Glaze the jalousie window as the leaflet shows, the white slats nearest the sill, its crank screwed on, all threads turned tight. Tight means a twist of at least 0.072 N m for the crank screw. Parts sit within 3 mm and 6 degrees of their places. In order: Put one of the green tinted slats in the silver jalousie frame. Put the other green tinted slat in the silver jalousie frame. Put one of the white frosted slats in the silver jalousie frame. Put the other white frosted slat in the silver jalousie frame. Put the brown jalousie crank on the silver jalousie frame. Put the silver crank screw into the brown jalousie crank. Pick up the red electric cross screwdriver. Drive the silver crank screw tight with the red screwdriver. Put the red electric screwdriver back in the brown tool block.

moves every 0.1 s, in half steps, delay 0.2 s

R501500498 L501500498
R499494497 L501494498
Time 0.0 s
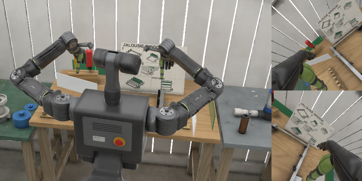C532 R542720652500600500517500599096t515488623i521606624m504606625r487607622l472604602e594703586 L432715656501600500483501401096t515512623i521394624m504394625r487393622l472396602e369708601

R499480497e500482500 L499480497e500482500
R501464498e500464500 L499464497e500464500
R501452498e500452500 L501452498e500454500
R501448498e499450502 L501446498e503452504
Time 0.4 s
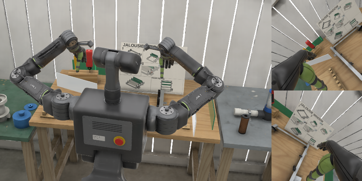C532 R541716652500600500517500599096t515488623i521606624m504606625r487607622l472604602e594702586 L432712656501600500483500401096t515512623i521394624m504394625r487393622l472396602e370706602

R501450498e499452502 L501450498e502452501
R499454497e500456500 L501456498e500454500
R499462497e501460498 L500462496e496458498
R499472497e504466497 L500472496e496466495
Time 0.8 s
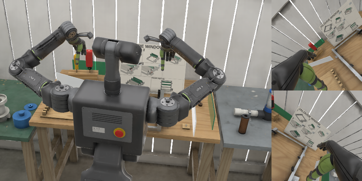C532 R542705652500600500517500599096t515488623i521606624m504606625r487607622l472604602e594691586 L432701656501600500483500401096t515512623i521394624m504394625r487393622l472396602e370696602

R502488496 L499488497e496482495
hold
hold
hold
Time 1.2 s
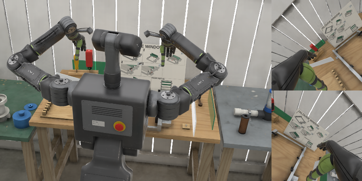C532 R542701652500600500517500599096t515488623i521606624m504606625r487607622l472604602e594684585 L432697656501600500483500401096t515512623i521394624m504394625r487393622l472396602e369689601

hold
hold
L496500498
L485504499501500503500e488490485
L468508497502502505500e476488469
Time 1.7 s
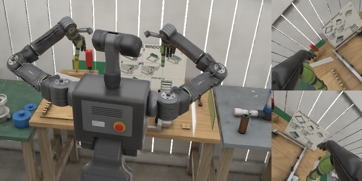C532 R542701652500600500517500599096t515488623i521606624m504606625r487607622l472604602e594684585 L432697656501600500483500401096t515512623i521394624m504394625r487393622l472396602e369689601

L453514495502502508500e467486455
L440522493501500507500e462486444
L432528491e460488434
L430534488e461496428
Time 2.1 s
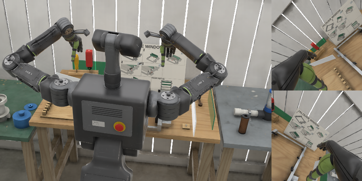C532 R542701652500600500517500599096t515488623i521606624m504606625r487607622l472604602e594684585 L426699656497600501482501402096t515512623i521394624m504394625r487393622l472396602e365687595

L434536483499500497500e464506427
L444536482498500495500e472510433
L455532483498500495500e479512446
L472524485498500495500
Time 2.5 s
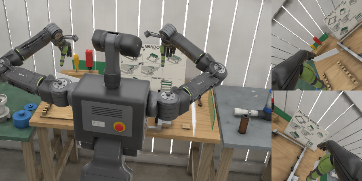C532 R541701652500600500517500599096t515488623i521606624m504606625r487607622l472604602e594684585 L411706654496600501482500402096t515512623i521394624m504394625r487393622l472396602e356686580

L485514490
L496506495501500498500
hold
hold
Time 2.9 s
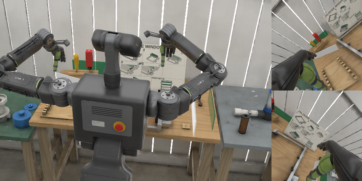C532 R541701652500600500517500599096t515488623i521606624m504606625r487607622l472604602e594684585 L404711651500600499482499402096t515512623i521394624m504394625r487393622l472396602e353688572

L501498498
hold
hold
L502498496
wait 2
L501498498
R499500497
R495502497500500504500
R488504498500500509500
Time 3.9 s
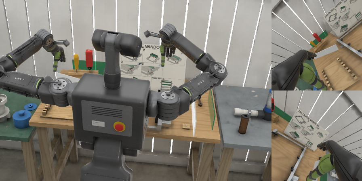C532 R541701652500600500517500599096t515488623i521606624m504606625r487607622l472604602e594684585 L404711651500600500482500402096t515512623i521394624m504394625r487393622l472396602e353688571

R480506499499502515500e501496498
R472508497498502521500e502492496
R464506495497504528500e506492492
R455508492494506533500e506490492
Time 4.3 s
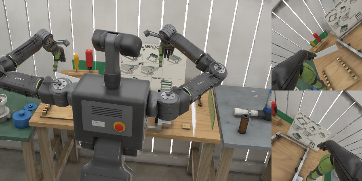C532 R537702652491600499517502598096t515488623i521606624m504606625r487607622l472604602e594684585 L404711651500600500482500402096t515512623i521394624m504394625r487393622l472396602e353688572

R448508491490508540500e506492492
R443504488487510545500e506492492
R439500486484514552500e507492490
R436494484478520559500e508488489
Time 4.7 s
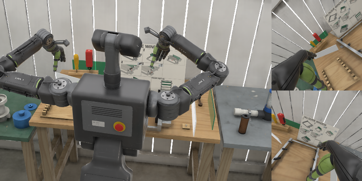C532 R526703650465593494520513597096t515488623i521606624m504606625r487607622l472604602e595682584 L404711651500600500482500402096t515512623i521394624m504394625r487393622l472396602e353688572

R438486485473524565500e509488487
R439476488467530571500e509488487
R445466493460536576500e510488485
R454454501453540581500e511486483
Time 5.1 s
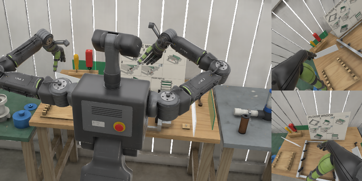C532 R510700647426566489523541588096t515488623i521606624m504606625r487607622l472604602e596680582 L404711651500600500482500402096t515512623i521394624m504394625r487393622l472396602e353688572

R465444511445546586500e511488483
R481434524439550590500e507486486
R497428535433552592500e507486486
R516426547427554595500e507486486
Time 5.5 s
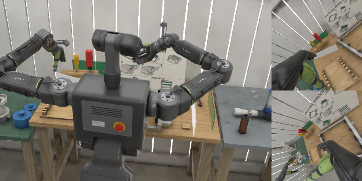C532 R500687650400508504509580559096t515488623i521606624m504606625r487607622l472604602e598677579 L404711651500600500482500402096t515512623i521394624m504394625r487393622l472396602e353688572

R535430557424554598500e507486486
R557440564423554599500e506484485
R575452567423554602500e506486485
R591466568423554606500
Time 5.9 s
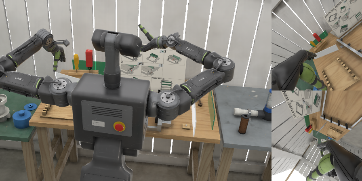C532 R506670663427457553458590515096t515488623i521606624m504606625r487607622l472604602e600674576 L404711651500600500482500402096t515512623i521394624m504394625r487393622l472396602e353688572

R606478565427554613500
R623490558432556616500
R636502547439558619500
R646514532448562620500e512500481
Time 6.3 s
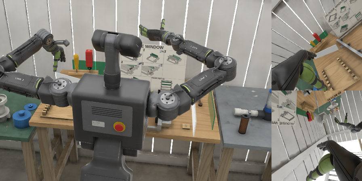C532 R530664680494467594406534506096t515488623i521606624m504606625r487607622l472604602e601671573 L404711651500600500482500402096t515512623i521394624m504394625r487393622l472396602e353688572

R650528516454564616500e513502480
R644540497462564611500e514504478
R632552482467564605500e515510481 L499500497
R620560466472566596500e515512481
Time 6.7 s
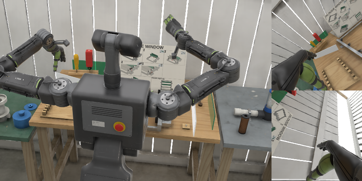C532 R563670686544524586423462550096t515488623i521606624m504606625r487607622l472604602e603670569 L404711651500600500482500402096t515512623i521394624m504394625r487393622l472396602e353688572

R607566455475564586500e513510480
R594568446476562575500e513512480
R581564437478562567500e512512481
R566560431478558559500e511506479
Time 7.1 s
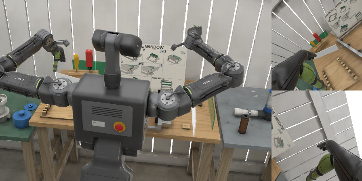C532 R586684678546568558484443580096t515488623i521606624m504606625r487607622l472604602e606672564 L404711651500600500482500402096t515512623i521394624m504394625r487393622l472396602e353688571

R555558430478552550500e510510481
R545552431478548541500
R536546433480544534500
R526536437482538529500
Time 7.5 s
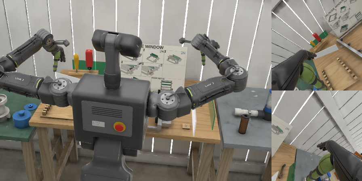C532 R602700660525594525549466581096t515488623i521606624m504606625r487607622l472604602e609675559 L404711651500600500482500402096t515512623i521394624m504394625r487393622l472396602e353688571

R521532443484532526500
R515524451484526521500
R510518460487522516500
R508514468489518512500
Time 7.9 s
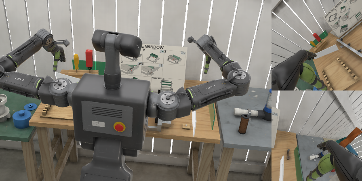C532 R607708647508599508574489566096t515488623i521606624m504606625r487607622l472604602e611677555 L404711651500600500482500402096t515512623i521394624m504394625r487393622l472396602e353689572

R506512476494512508500
R503506486495506504500
R499502493
hold
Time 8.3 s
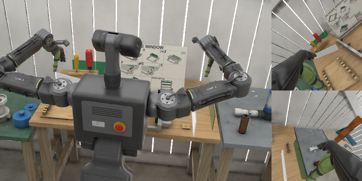C532 R608711640500600501582499557096t515488623i521606624m504606625r487607622l472604602e612678554 L404711651500600500482500402096t515512623i521394624m504394625r487393622l472396602e353689572

hold
hold
R505520507500510500500t500510501i500490501m500489500r500489500l500492504
R510544519500520500500t500512501i500488501m500488500r500488500l500491505
R515568528500528500500t500513501i500486501m500488500r500488500
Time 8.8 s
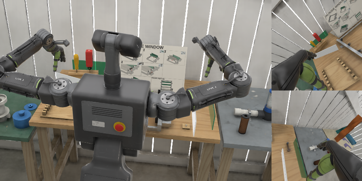C532 R608711640500600500582500557096t515488623i521606624m504606625r487607622l472604602e612678554 L404711651500600500482500402096t515512623i521394624m504394625r487393622l472396602e353689572

R518582534500534500500t500512500i500489500m500488500r500488500l501493503
R521594538500538500500t500513500i500488500m500488500r500488500l501491503
R521596538502538501500t500512500i500490500m500488500r500488500l501490502
R518588534503534499500t500512500i500489500m500488500r500488500l500486501
